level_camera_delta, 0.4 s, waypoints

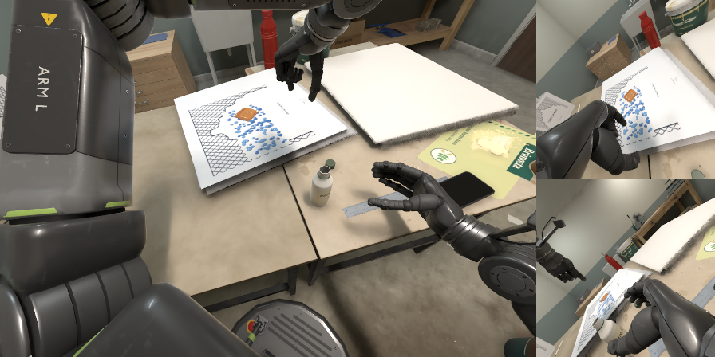R 195 350 240, -91 11 39, 39 0 92, 78, tips 15 0 125, 21 94 126, 4 93 126, -12 94 122, -28 95 107. L 53 239 440, 0 100 0, 62 0 -78, 34, tips 15 -13 124, 15 -80 125, 6 -43 74, -10 -40 66, -22 -40 59. Camera 1237, -8 79 61, 99 10 0

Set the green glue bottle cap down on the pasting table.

done
